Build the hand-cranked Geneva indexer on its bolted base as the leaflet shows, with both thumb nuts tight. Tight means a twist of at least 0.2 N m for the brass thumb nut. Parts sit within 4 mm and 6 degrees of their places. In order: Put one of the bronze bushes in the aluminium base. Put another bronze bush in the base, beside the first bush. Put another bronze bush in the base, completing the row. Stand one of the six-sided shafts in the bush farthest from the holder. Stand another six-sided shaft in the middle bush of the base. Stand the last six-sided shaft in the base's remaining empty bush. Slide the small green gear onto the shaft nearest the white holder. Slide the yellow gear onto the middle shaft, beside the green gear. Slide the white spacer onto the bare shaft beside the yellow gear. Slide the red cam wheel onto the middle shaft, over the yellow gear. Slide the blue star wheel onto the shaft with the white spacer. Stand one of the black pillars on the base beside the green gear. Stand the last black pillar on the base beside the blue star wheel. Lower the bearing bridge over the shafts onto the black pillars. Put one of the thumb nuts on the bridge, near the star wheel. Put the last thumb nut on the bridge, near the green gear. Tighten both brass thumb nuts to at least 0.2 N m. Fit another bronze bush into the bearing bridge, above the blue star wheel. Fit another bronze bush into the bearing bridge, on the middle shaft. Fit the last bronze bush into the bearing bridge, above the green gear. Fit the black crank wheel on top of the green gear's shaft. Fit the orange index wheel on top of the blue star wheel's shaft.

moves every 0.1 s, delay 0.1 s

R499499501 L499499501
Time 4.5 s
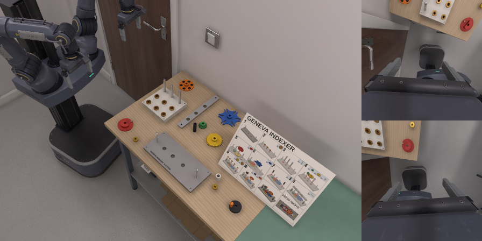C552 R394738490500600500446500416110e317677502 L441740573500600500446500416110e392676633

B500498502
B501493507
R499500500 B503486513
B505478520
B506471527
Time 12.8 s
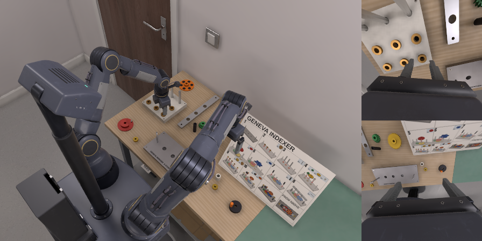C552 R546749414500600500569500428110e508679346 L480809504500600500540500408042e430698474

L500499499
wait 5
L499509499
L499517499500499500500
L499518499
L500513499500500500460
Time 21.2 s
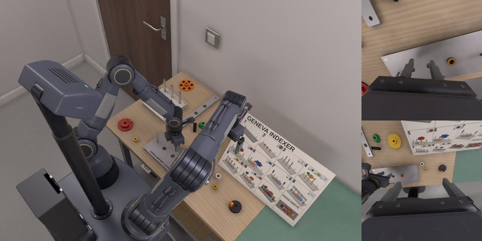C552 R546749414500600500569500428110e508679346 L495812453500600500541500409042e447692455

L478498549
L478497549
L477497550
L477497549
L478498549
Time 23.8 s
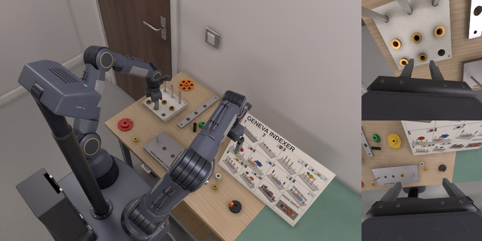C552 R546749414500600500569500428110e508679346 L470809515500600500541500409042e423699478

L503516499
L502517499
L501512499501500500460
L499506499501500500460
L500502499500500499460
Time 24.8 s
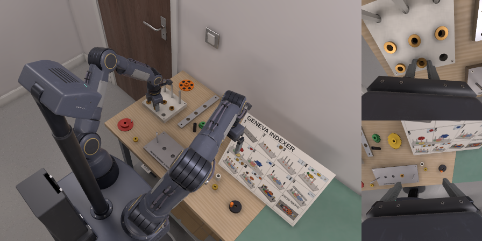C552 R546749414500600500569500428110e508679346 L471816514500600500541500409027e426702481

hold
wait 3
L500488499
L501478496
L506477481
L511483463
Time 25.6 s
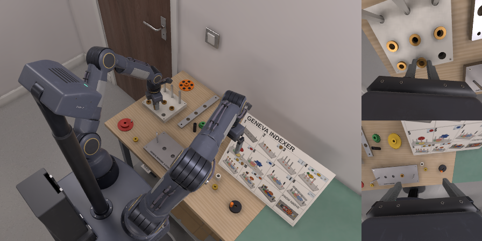C552 R546749414500600500569500428110e508678346 L471812514501600500541500409027e425700479

L515489452
L517491448
L517493446
L517493445
L516493447
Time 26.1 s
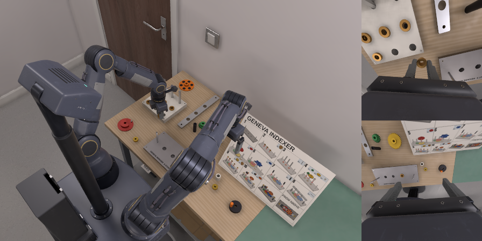C552 R546749414500600500569500428110e508679346 L478806491500600500541500409027e427691468

L517493448
L517493447
L517493446
L517493446
L516493449
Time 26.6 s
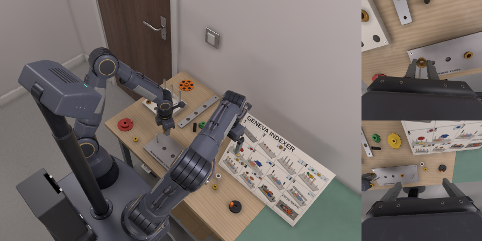C552 R546749414500600500569500428110e508679346 L487803463500600500541500409027e434686457

L514495453
L512499459
L507505475
L502510491
L500508499
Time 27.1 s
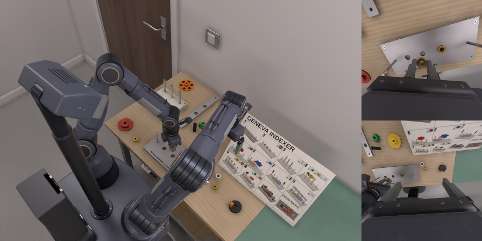C552 R546749413500600500569500428110e508679346 L493802442500600500541500409027e441685448

L499503501
hold
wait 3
L498499500
hold
hold
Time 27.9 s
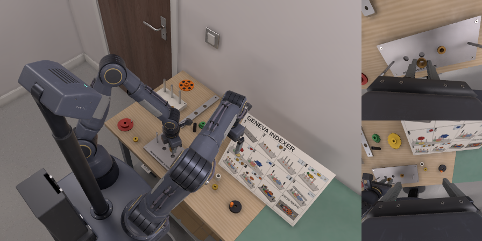C552 R546749414500600500569500428110e508679346 L493804441500600500541500409027e442686448

L499500500
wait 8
L500505500
L500510499
L500513500
L499511500
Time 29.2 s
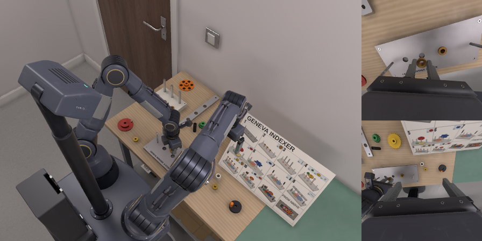C552 R546749414500600500569500428110e508679346 L494807441500600500541500409027e444687448

L499511500
L499510499
L499511499
L499510499
L499509500
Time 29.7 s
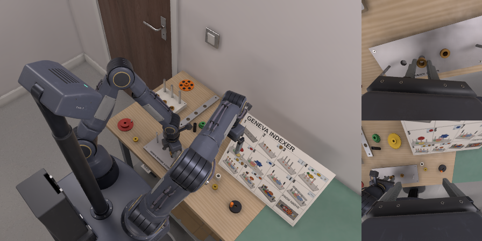C552 R546749414500600500569500428110e508679346 L494813441500600500541500409027e449690448

L499507500
L499505500
L499504500
L499503500
hold
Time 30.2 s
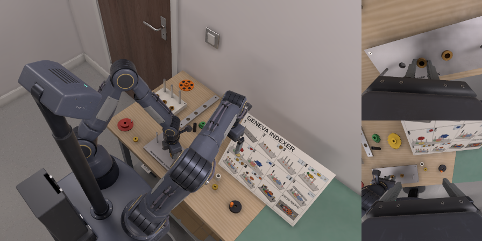C552 R546749414500600500569500428110e508679346 L494817442500600500541500409027e452692448

hold
hold
L499503500
L499506499e504505503
L499505500
hold
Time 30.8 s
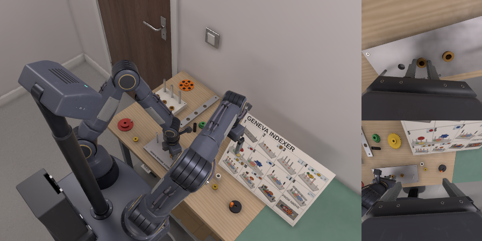C552 R546749414500600500569500428110e508679346 L494819441500600500541500409027e453693449

L499500500
hold
L499500500500500500510
hold
hold
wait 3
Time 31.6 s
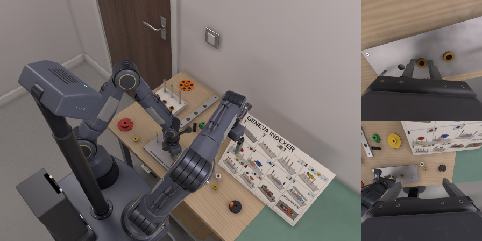C552 R546749414500600500569500428110e508679346 L494819442500600500541500409037e453694449

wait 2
L498487502
L496477508
L488481525
L481491543500500500505
L477497553
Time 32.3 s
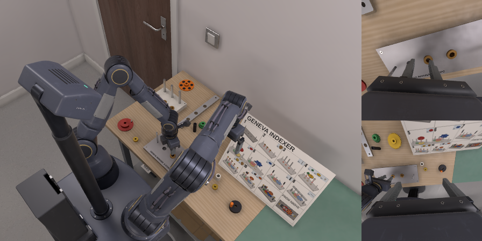C552 R546749413500600500569500428110e508679346 L491813448500600500541500409037e446690452

L476497555
L476497554
L476496554
L477497553
L476497554
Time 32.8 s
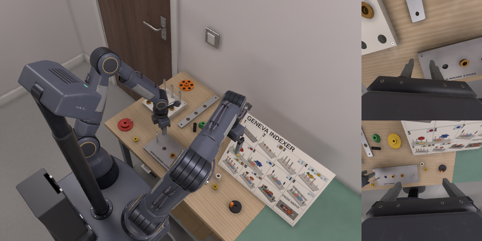C552 R546749414500600500569500428110e508679346 L479811477500600499541499409042e433691465

L477497554
L477497553
L477497552
L477497552
L477497551
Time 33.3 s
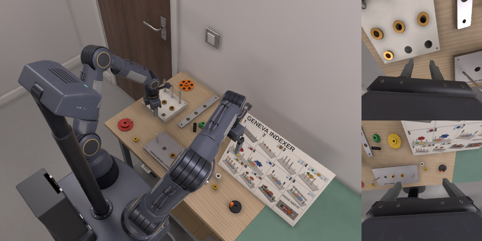C552 R546749414500600500569500428110e508679346 L468810505500600499541499409042e422695474

L478497549
L483497538
L489498525
L495498512
L498499504
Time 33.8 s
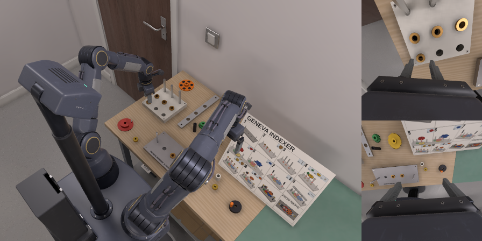C552 R546749414500600500569500428110e508679345 L459809525500600499541499409042e417701481

hold
hold
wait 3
L500498498
hold
L500499499
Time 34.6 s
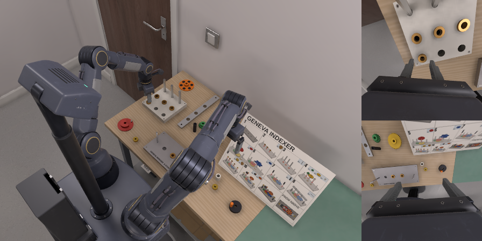C552 R546749414500600500569500428110e508679346 L459809525500600500541500409042e417701481

hold
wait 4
L500508499
L501517498501501500500
L500519498
L500512499500500500460
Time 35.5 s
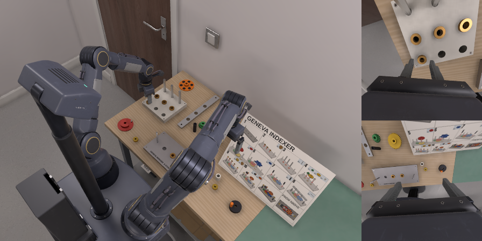C552 R546749414500600500569500428110e508679346 L460813525500600500540500409042e418702483

L499506500500500500460
L500503499500500500460
hold
L500500499500500500471
hold
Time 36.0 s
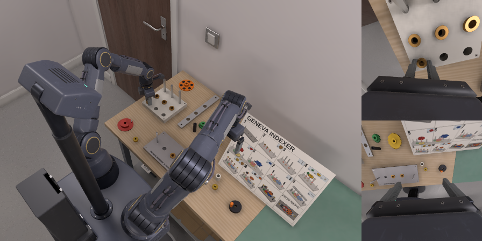C552 R546749414500600500569500428110e508679346 L460816525500600500540500408027e419704484

hold
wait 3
L499489499
L499476499
L500462499
L501454496
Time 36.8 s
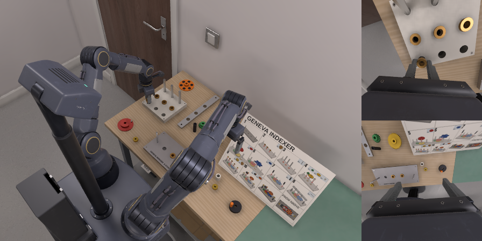C552 R546749414500600500569500428110e508679346 L460810525500600500540500408027e418702482

L505455485500504500500
L509462472500508500500
L513478460500511501500
L515491452500513501500
L516499448500514500500
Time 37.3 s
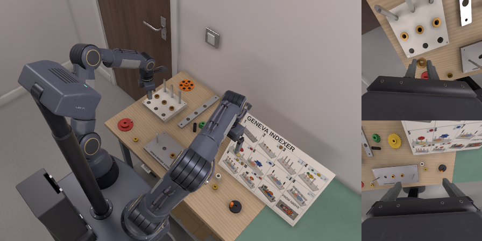C552 R546749414500600500569500428110e508679346 L464793513500600501529501404027e413691472

L516499448500514500500
L516499448499514500500
L517499448499514500500
L517500448500514500500
L517500448500515500500
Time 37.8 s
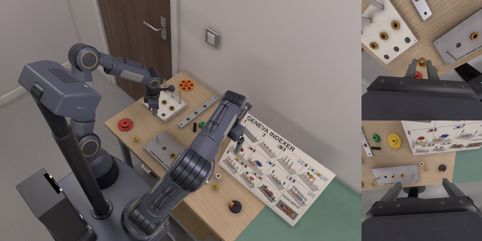C552 R546749414500600500569500428110e508679346 L472793486500600500504500400027e415686465

L516500448500515500500e509498494
L516499448499514500500
L516501449499514500500
L515504452499514500500
L510517464500510500500
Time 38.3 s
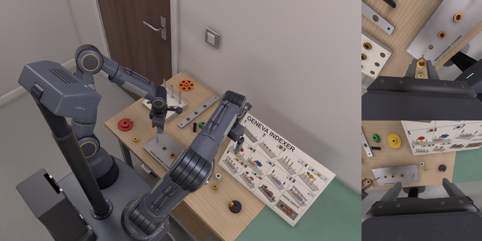C552 R546749414500600500569500428110e508679346 L481794459500600500478500403027e420684460

L505527482500504499500
L501528494
L500518499
L499508500
hold
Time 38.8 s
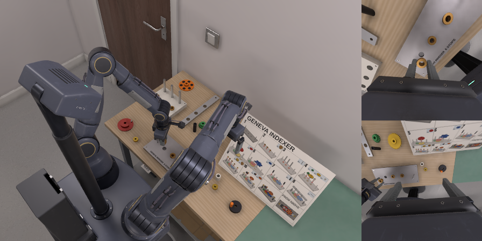C552 R546749414500600500569500428110e508679346 L483805452500600500472500404027e431688461

hold
hold
hold
hold
L499500500
hold
hold
L499499500
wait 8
L500505500
L500511500
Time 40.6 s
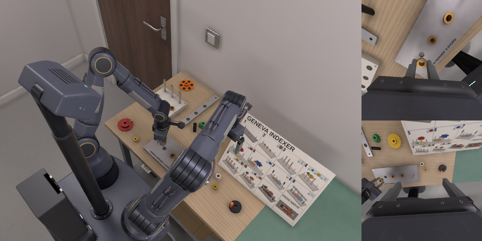C552 R546749414500600500569500428110e508679346 L483805452500600500472500404027e431688461

L500513500
L499511500
L499510500
L499510499
L500510499
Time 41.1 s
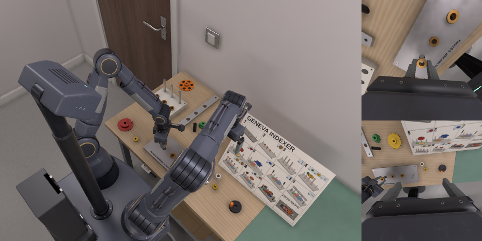C552 R546749414500600500569500428110e508679346 L483811453500600500472500404027e435690462

L499510499
L499509500
L499507500
L499505500
L499505499
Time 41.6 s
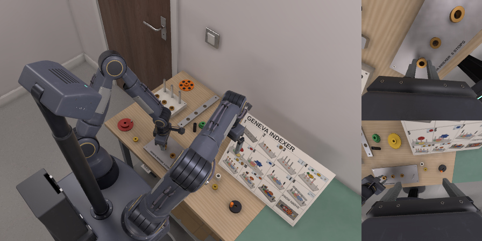C552 R546749414500600500569500428110e508679346 L483816452500600500472500404027e439693463

hold
hold
hold
L499503500
L499507500
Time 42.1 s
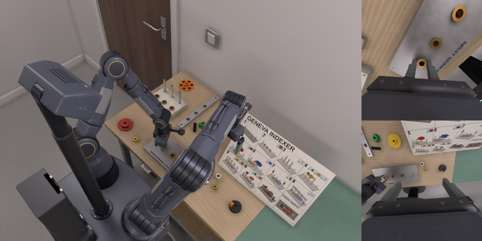C552 R546749414500600500569500428110e508679346 L483817452500600500472500404027e441693463

hold
hold
hold
L499500500500500500510
hold
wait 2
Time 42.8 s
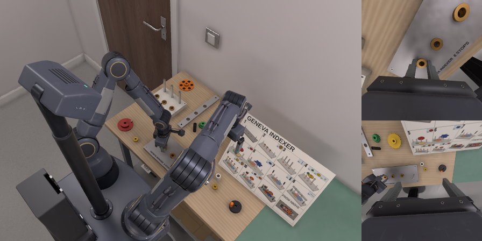C552 R546749414500600500569500428110e508679346 L483819452500600500472500404028e442694463

L500499499
hold
hold
hold
L499487500
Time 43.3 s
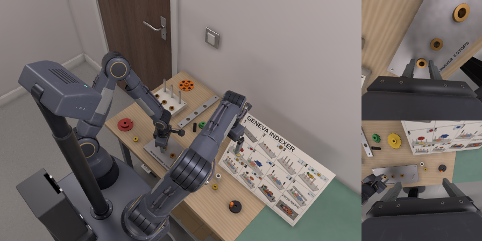C552 R546749414500600500569500428110e508679346 L483819452500600500472500404037e442694463

L499473500
L499459500
L499451500
L501447506
L503450514500500500489
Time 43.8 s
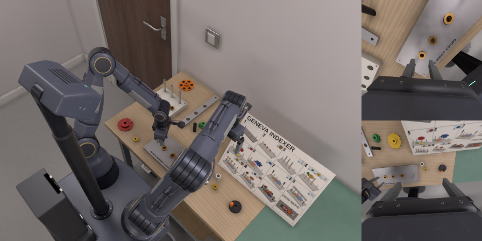C552 R546749414500600500569500428110e508679346 L483801453500600500471501404037e431688461

L507463529
L510475542
L512489550
L513496553
L512500554
